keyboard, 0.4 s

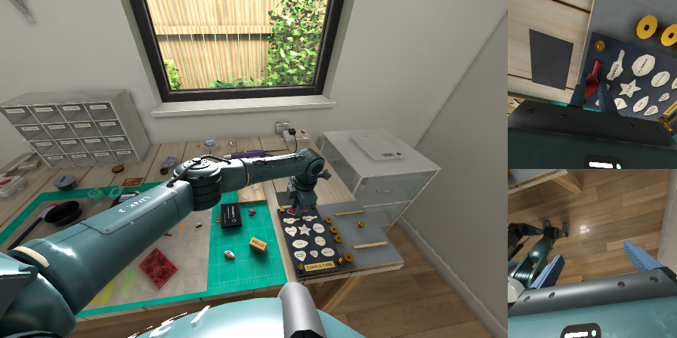R 497 336 59, 0 100 -2, 99 1 12, 110. L 149 514 394, -2 100 0, 18 0 -98, 23. Base. Head 11 40. Camera 549, 0 64 77, 100 0 0

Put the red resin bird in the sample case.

L> f1 s1 z15
